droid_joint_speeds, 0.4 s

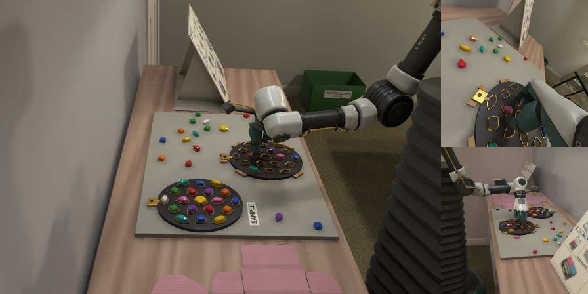R joints 15 6 75 -29 -101 106, 400 -385 839, 0 0 -100, -37 -93 0, 14, tips 15 26 124, 15 67 125, 6 43 73, -10 41 64, -22 40 58. Torso joints 451. Base. Camera 951 680 1510, -34 -81 -49, -93 35 6

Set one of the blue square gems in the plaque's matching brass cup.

[0.00, 0.02, 0.18, 0.00, -0.16, -0.10, 0.86, 0.000, 0.000, 0.000, 0.000, 0.000, 0.000, 0.000, 0.000, 0.000, 0.000, -0.003, 0.003, 0.001, -0.001, 0.002, 0.000, 0.000, 0.000, 0.000]
